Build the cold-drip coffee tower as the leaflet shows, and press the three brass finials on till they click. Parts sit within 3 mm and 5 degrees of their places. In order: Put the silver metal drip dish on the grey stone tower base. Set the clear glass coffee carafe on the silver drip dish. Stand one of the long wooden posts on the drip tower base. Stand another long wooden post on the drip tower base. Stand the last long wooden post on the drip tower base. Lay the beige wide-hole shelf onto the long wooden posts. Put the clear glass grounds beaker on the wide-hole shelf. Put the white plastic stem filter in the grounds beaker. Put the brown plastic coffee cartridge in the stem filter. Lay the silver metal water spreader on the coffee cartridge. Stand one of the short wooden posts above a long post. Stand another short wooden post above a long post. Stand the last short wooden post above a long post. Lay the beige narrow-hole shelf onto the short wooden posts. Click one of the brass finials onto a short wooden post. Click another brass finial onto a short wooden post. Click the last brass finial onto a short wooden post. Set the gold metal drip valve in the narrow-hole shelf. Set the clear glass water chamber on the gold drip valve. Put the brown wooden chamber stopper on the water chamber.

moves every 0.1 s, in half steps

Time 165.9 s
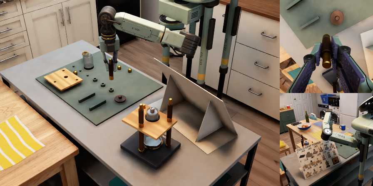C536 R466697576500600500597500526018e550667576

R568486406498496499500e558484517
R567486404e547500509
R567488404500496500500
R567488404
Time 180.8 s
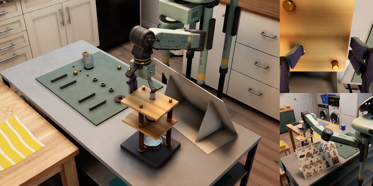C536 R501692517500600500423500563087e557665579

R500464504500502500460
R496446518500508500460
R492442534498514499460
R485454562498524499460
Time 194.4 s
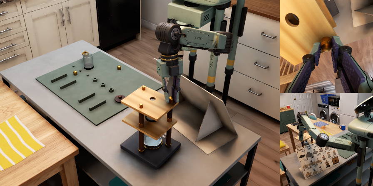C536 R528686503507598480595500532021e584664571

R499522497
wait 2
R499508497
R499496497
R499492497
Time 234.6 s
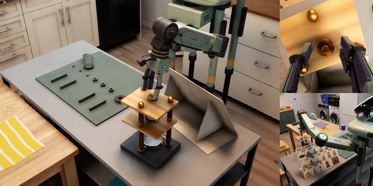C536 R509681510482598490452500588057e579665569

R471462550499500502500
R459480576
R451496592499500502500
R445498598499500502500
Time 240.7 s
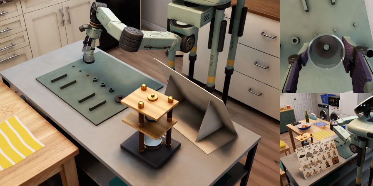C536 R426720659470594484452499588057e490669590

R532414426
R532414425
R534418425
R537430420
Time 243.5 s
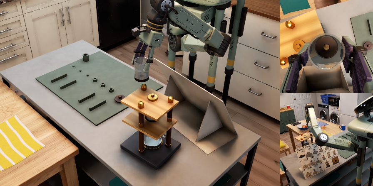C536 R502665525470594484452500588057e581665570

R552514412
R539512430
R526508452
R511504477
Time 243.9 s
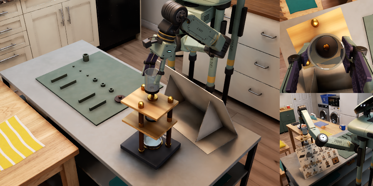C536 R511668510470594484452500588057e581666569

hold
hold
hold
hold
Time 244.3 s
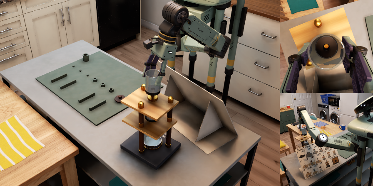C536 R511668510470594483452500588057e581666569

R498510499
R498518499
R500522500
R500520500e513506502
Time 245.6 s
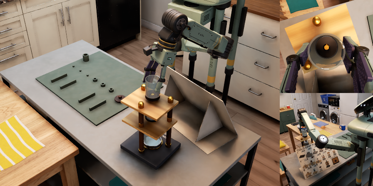C536 R511674509470594483452501588064e584668569

hold
hold
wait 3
R500484500
R500466500
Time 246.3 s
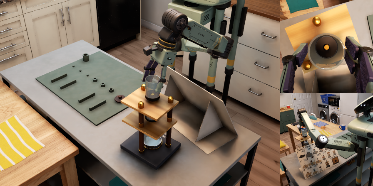C536 R511673509470594483452500588070e584667569

R498440504
R496426507499502497464
R489438522496508494500
R482460538495512488500
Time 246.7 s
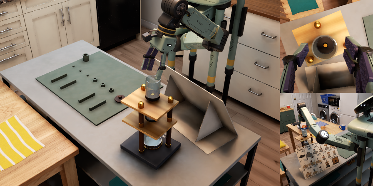C536 R510660511471594483454502589066e578659571

R472488558494518484500
R464502574493524479500
R460522581494528477500
R459538584494530475500
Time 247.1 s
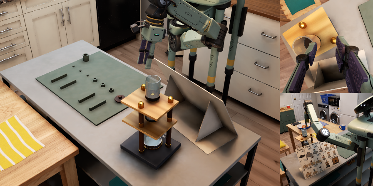C536 R503660525482597482469512594034e577655573

R463560580496528476500
R467572573497524479500
R467580568499524479500
R466582570501524480500
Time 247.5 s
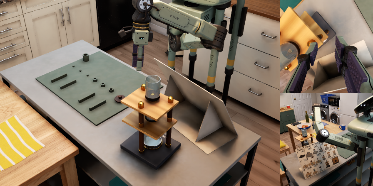C536 R496674541494598480490519598034e576658571

R466584570501524480500
R468582571501524480500
R467582568503524479500
R468580566503524479500
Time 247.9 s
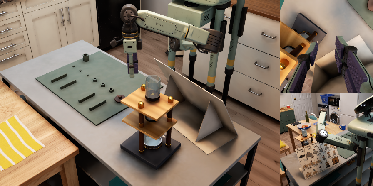C536 R489691555505598480509519598034e571661568

R467580568503524479500
R467578568503522481500e446522483
R467578568504522482500
R466582570505524480500
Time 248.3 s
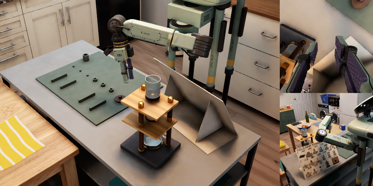C536 R483707569516597480528515595034e560665565

R467580568507524481500
R468580569507522481500e426506497
R469578567507522481500e423492507
R469572563507520481500
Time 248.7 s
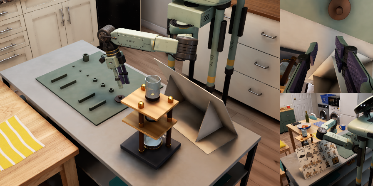C536 R476724583527594480544506589034e544666564

R477554547506516487500
R484538532504510491500
R493518514
hold
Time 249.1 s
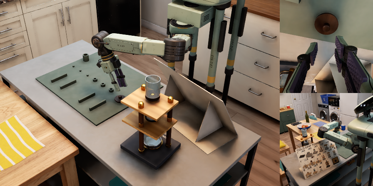C536 R473732591533592480551500586034e534669565

R500500500
hold
R500502500
R500512500
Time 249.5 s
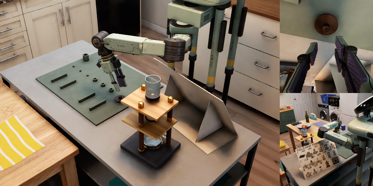C536 R473733591532593481551500586034e535669565

R500528500
R500546500
R498554499
R500546500
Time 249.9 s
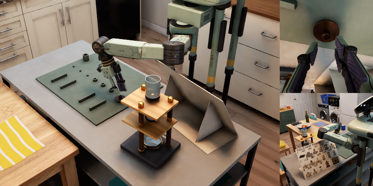C536 R472741591532593481551500586034e533673564

R500530500502502501494
R500514500
R500506500500500500477
R500504500
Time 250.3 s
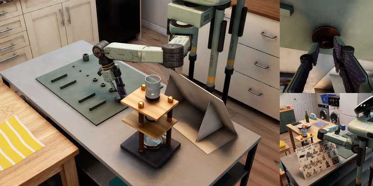C536 R472745591532593481552500586025e533675563

hold
hold
R502488496500502500491
R503472488500504500491
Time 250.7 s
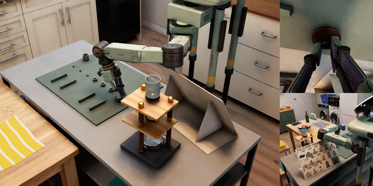C536 R472745590532593481552500585017e533675563

R508452466500510500500
R509440444500516500500
R508428428500520500500
R506422420500522500500
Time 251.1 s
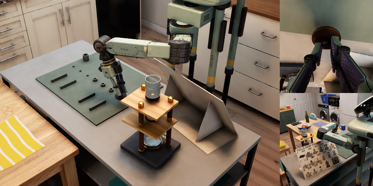C536 R474733580530593478560500580016e541669564

R504420419498524499500
R501420416498524499500
R500420418498524499500
R500420418498524499500
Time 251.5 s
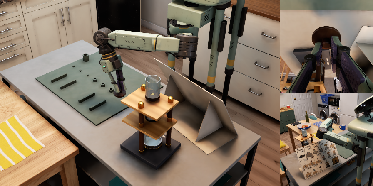C536 R474716563526593473573499568016e548664565

R499420420498524499500
R500420418498524499500
R502420419499526502500
R506422419497526501500
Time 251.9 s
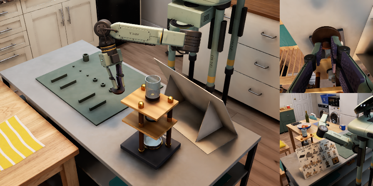C536 R474700547521593469584499555016e550659567

R514420418498524499500
R518422422498524499500
R526420424498524499500
R533418427497524501500
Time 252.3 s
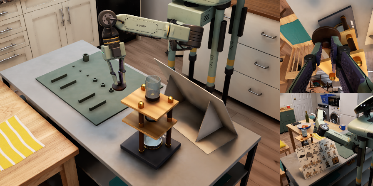C536 R478683530515593466592499540016e552655569

R544418433497524501500
R551422440498524499500
R561420448498524499500
R564424456500524500500
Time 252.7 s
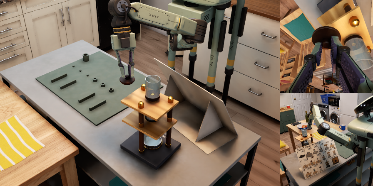C536 R488667518509593464597500523016e556650572

R561436467500522500500
R554454475498518499500
R561476481498518499500
R572490480498522499500
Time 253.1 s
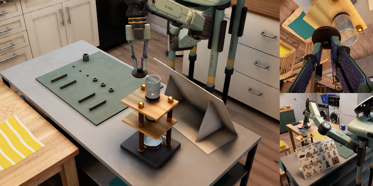C536 R500656512504593463600500509016e563647575

R566498483500520500500
R547500490502514501500
R524502496
R509500500501502498500
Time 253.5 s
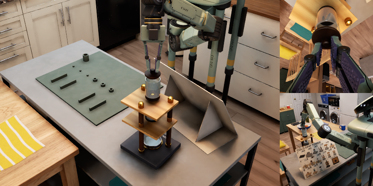C536 R511656509499593463600500498016e573649575

hold
hold
R498508499
R498516499
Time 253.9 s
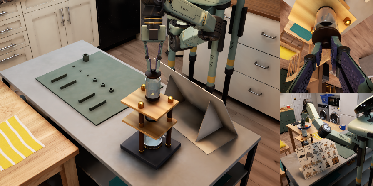C536 R511656509500593463600499498016e573649575

R500520500
R499518502499500502500
R499516502
R502514501
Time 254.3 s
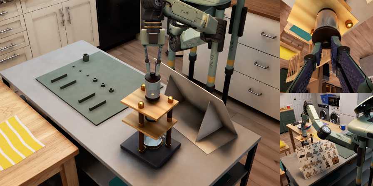C536 R510660509499593462600500498016e575651575

hold
R500502500
hold
hold
R500502500500500500513
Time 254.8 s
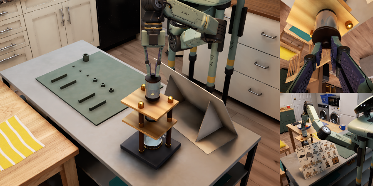C536 R511661509499593462600500498016e576652575

hold
hold
hold
hold
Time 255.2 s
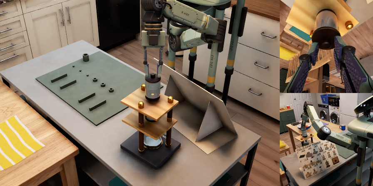C536 R511661509499593462600500498030e576652575

hold
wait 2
R499482502
R497466505500500500540
R489458517
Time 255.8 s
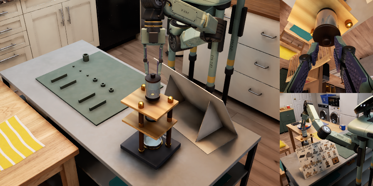C536 R510658510499593462600500498031e574650575

R482466533
R467480559e491490505
R454498580
R446508592
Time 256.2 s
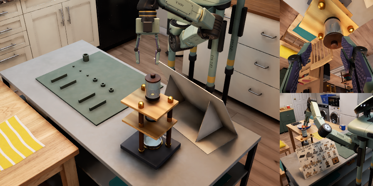C536 R504654521499592462600500498061e572647577

R449510591
R460508572
R474504549
R486504524
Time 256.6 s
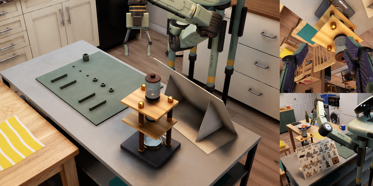C536 R496655536499592462600500498070e571646578

hold
hold
hold
hold
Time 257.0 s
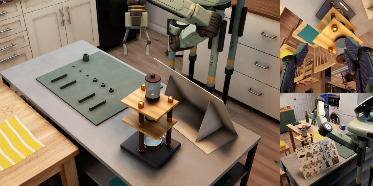C536 R495655537499593462600500498070e571646578

hold
hold
hold
hold
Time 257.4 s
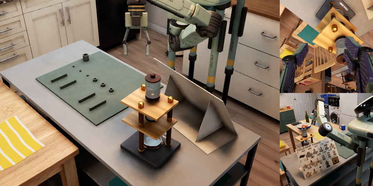C536 R495655537499593462600500498070e571646578

hold
hold
hold
hold
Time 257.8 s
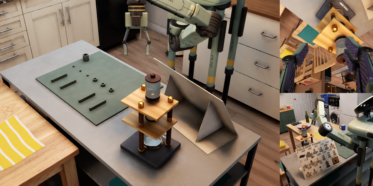C536 R495655537499593462600500498070e571646578

done
